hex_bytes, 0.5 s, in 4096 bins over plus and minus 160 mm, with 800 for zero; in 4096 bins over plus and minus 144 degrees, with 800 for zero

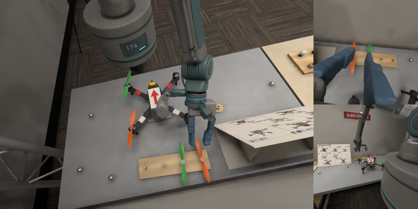R 65 522 113, -5 69 -72, -100 -1 6, 30. Base. Camera 684, -11 89 45, 99 12 0

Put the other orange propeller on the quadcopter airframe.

68E6B0BA687C80A7A0999800800800
